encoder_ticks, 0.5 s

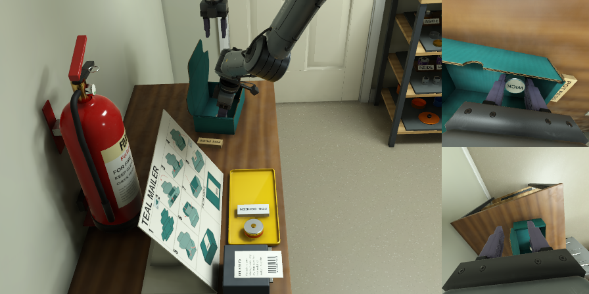R joints 7 -11 19 95 -44 -103 -64, 450 -237 220, 0 6 -100, -100 1 0, 50. L joints 28 13 -77 66 -29 -54 99, 392 23 38, 24 0 -97, 3 100 1, 41. Torso joints 762. Base. Camera 99 1301 1025, 18 -74 -65, -98 -18 -7
2129,1923,2262,3134,1553,874,1318,50,2368,2191,1168,2803,1721,1436,3178,41,762,0,0,2048

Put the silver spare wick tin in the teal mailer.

2129,1922,2264,3135,1552,872,1317,50,2369,2176,1149,2758,1751,1468,3164,52,762,0,0,2048
